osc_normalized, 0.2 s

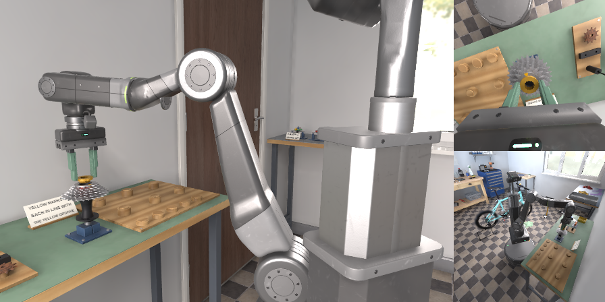R 430 387 161, 0 0 -100, -37 93 0, 39. Base. Camera -481 353 381, 91 -37 -19, -37 -93 0

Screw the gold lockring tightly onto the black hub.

[0.004, 0.000, -0.011, 0.000, 0.000, 0.000, 0.47, 0.000, 0.000, 0.000]
